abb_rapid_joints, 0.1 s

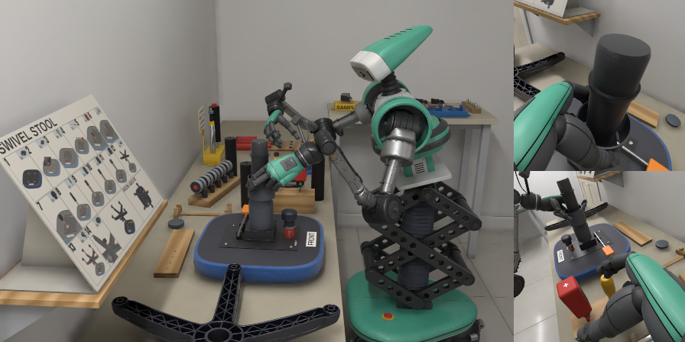R joints 70 17 -37 96 90 -81 28, 473 86 248, -59 49 -64, 64 77 0, 86, tips 15 -4 125, 24 97 126, 6 97 126, -9 40 66, -21 39 59. L joints 30 35 42 111 44 -90 44, 526 514 233, 54 -43 -72, -64 -77 -2, 74, tips 15 -2 124, 23 -91 126, 6 -91 126, -10 -43 56, -22 -42 51. Torso joints 135. Base. Camera 380 1998 777, 10 -94 -32, -99 -10 -2
T_ROB_R: MoveAbsJ [69.9,16.6,-36.9,96.2,90.2,-80.8,27.6], vmax, fine, tool0;
T_ROB_R: g_MoveTo 85.8;
T_ROB_R: Set_thumb [15.1,-3.8,124.7];
T_ROB_R: Set_index [24.3,96.6,125.6];
T_ROB_R: Set_middle [6.1,97.5,125.9];
T_ROB_R: Set_ring [-9.5,39.9,66.0];
T_ROB_R: Set_little [-21.0,38.7,59.3];
T_ROB_L: MoveAbsJ [30.0,35.2,41.9,111.3,43.5,-89.8,44.1], vmax, fine, tool0;
T_ROB_L: g_MoveTo 74.0;
T_ROB_L: Set_thumb [15.2,-2.1,124.5];
T_ROB_L: Set_index [23.1,-91.2,126.5];
T_ROB_L: Set_middle [6.4,-91.0,125.5];
T_ROB_L: Set_ring [-9.8,-42.9,56.2];
T_ROB_L: Set_little [-21.8,-41.7,51.1];
Set_torso [134.8];
Set_base [0.0,0.0,0.0];

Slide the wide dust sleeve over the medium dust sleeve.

T_ROB_R: g_MoveTo 86.0;
T_ROB_R: Set_thumb [15.2,-4.1,124.7];
T_ROB_R: Set_index [24.2,96.7,125.6];
T_ROB_R: Set_middle [6.0,97.7,125.9];
T_ROB_R: Set_little [-20.7,38.8,59.4];
T_ROB_L: MoveAbsJ [28.9,34.3,42.1,111.5,43.1,-88.7,43.3], vmax, fine, tool0;
T_ROB_L: g_MoveTo 59.4;
T_ROB_L: Set_thumb [15.3,-13.1,124.7];
T_ROB_L: Set_index [22.5,-87.3,126.3];
T_ROB_L: Set_middle [6.3,-85.8,125.4];
T_ROB_L: Set_ring [-9.9,-43.2,56.1];
T_ROB_L: Set_little [-21.4,-41.7,51.0];
Set_base [0.0,0.1,0.0];
